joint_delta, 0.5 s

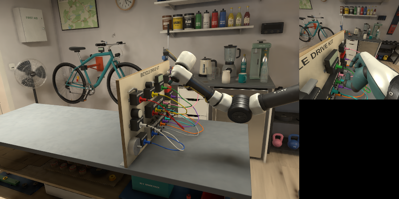R joints 49 38 78 -28 -102 96, 481 -650 319, 41 -45 -80, -54 -82 18, 11, tips 18 28 106, 18 66 107, 6 44 74, -10 40 65, -21 39 59. Torso joints 359. Base. Camera 673 433 560, -7 -96 -29, -99 8 -5

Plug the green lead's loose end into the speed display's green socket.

R283421811351489604501t500500500i500500500m500500500r500500501l500500499 B500500500
